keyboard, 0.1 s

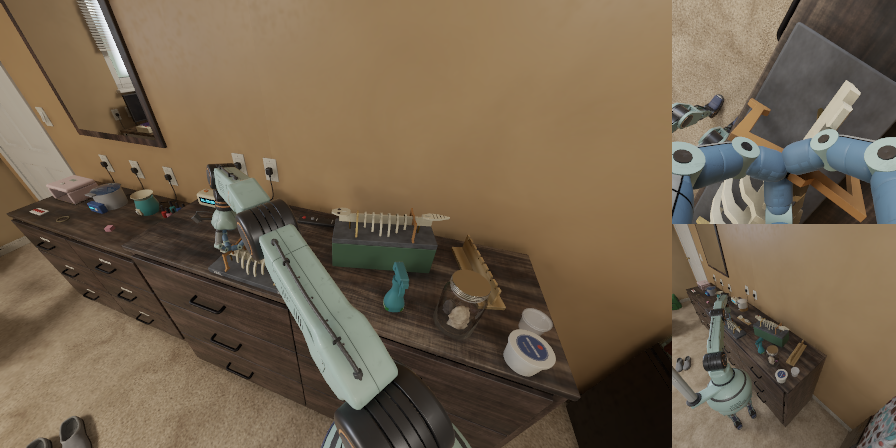R -354 563 628, -7 98 -21, 34 22 91, 1, tips 0 -6 130, 10 2 132, -10 2 132. Base. Head -64 36. Camera 1580, 0 59 81, 100 0 0

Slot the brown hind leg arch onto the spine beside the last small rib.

> z2 thumb 0 -2 1 index 3 2 1 middle -3 1 1
